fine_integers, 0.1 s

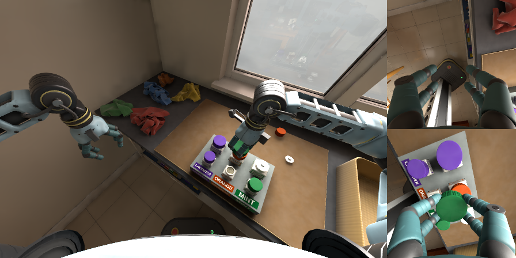R 375 -175 168, 1 1 -100, 61 -79 0, 35, tips 20 -25 130, 19 27 131, -19 27 130, -19 -27 130. L 364 296 193, 0 0 -100, 68 -73 1, 51, tips 19 34 131, 19 -34 131, -19 -34 131, -19 34 131. Base. Head 0 51. Camera 129 0 580, 63 0 -78, 0 -100 0
37497,-17534,16803,-29690,-10101,-119,3525,1953,-2480,12969,1857,2664,13054,-1857,2652,13039,-1857,-2682,13044,36401,29616,19283,29193,11438,39,5139,1864,3352,13101,1857,-3408,13135,-1857,-3393,13140,-1857,3375,13110,0,0,0,-26,8878

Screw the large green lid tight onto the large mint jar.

35269,-23164,15448,-24526,-19632,-23,2028,1847,-463,12212,2057,-735,11555,-1657,-695,11637,-1657,719,11643,36399,29617,19289,29203,11440,50,5151,1906,3338,13077,1857,-3398,13142,-1857,-3384,13146,-1857,3367,13116,11,16,-1,-29,8878
